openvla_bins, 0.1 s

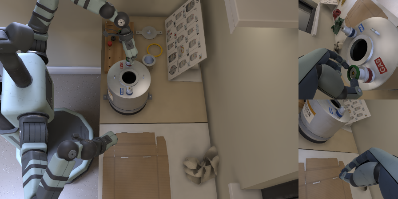R -169 178 1237, -9 40 91, 73 -60 33, 0, tips 13 37 104, 14 46 105, 5 37 57, -8 35 50. L -90 -192 1421, 3 35 94, -36 -87 34, 16, tips 14 -19 91, 14 -57 92, 5 -38 53, -9 -36 47. Base. Camera 2264, 9 -40 -91

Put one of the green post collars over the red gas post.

128 128 128 128 128 128 1 128 128 128 128 128 128 128 128 128 128 128 128 128 129 130 128 128 128 2 128 128 128 128 128 128 128 128 128 128 128 128 128 128 128
